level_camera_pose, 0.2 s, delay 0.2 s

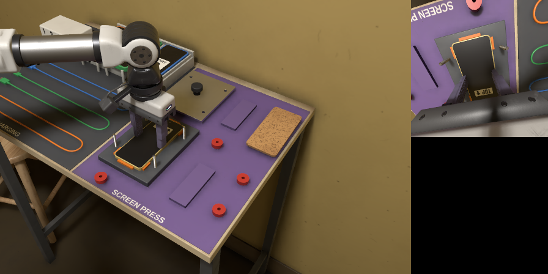R -106 584 610, 0 100 1, -84 -1 55, 54. Base. Camera 1471, 2 69 72, 100 -3 0
R474646403500600501416499555054 B500500500

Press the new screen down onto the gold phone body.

R474643403500600500416500555054
